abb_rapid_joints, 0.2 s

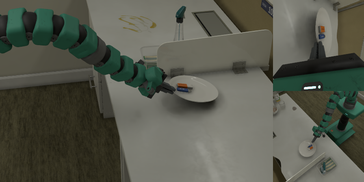R joints -28 17 21 22 3 -6 60, 801 140 819, 80 17 -57, 57 7 82, 3. Torso joints 223. Camera 412 -1274 1778, 15 82 -55, 98 -18 -1
MoveAbsJ [-27.8,16.5,20.6,22.3,3.0,-6.0,59.7], vmax, fine, tool0;
g_MoveTo 3.1;
Set_torso [222.9];

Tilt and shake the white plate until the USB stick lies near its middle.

MoveAbsJ [-28.2,16.4,21.3,22.5,1.8,-6.2,59.4], vmax, fine, tool0;
g_MoveTo 0.0;
